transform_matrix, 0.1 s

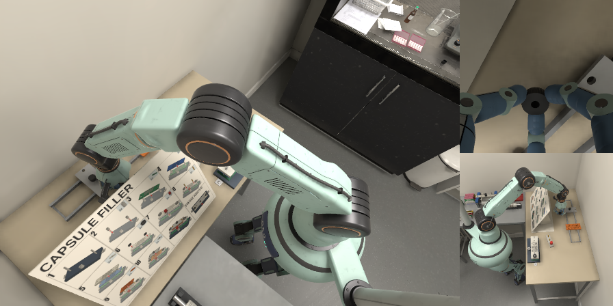R 535 -227 43, 0 0 -100, 75 -67 0, 21, tips 0 -19 146, 16 9 146, -16 9 146. Base. Camera 335 93 812, -19 -45 -87, -98 17 13
matrix: 0.665 0.747 0.002 0.535 0.747 -0.665 -0.002 -0.227 0.000 0.003 -1.000 0.043; gripper: 0.021; thumb: 0.000 -0.019 0.146; index: 0.016 0.009 0.146; middle: -0.016 0.009 0.146
base: 0.000 0.000 0.000

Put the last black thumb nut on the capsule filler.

matrix: 0.521 0.854 0.002 0.505 0.854 -0.521 -0.001 -0.266 0.000 0.003 -1.000 0.062; gripper: 0.006; thumb: 0.000 -0.012 0.143; index: 0.007 0.004 0.141; middle: -0.006 0.003 0.141
